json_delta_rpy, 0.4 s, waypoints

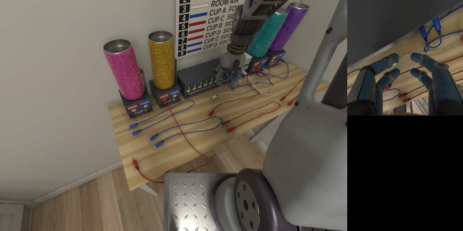R 795 -53 81, 3 -4 -100, -1 -100 4, 22, tips 19 -19 147, 18 19 147, -18 19 147, -18 -19 147. Base. Head 0 55. Camera 304 190 493, 58 0 -82, 0 -100 0

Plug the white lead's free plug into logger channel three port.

{"arm": {"position": {"x": -16.0, "y": 18.0, "z": -12.0}, "rotation": {"roll": 2.1, "pitch": 0.8, "yaw": -44.3}, "thumb": {"thumb_x": 0.0, "thumb_y": 0.4, "thumb_z": 0.0}, "index": {"index_x": 0.0, "index_y": -0.6, "index_z": -0.1}, "middle": {"middle_x": 0.0, "middle_y": 0.1, "middle_z": -0.1}, "ring": {"ring_x": 0.0, "ring_y": -0.1, "ring_z": 0.0}}, "base": {"forward": 0.1, "left": 0.0, "turn_left": 0.0}}
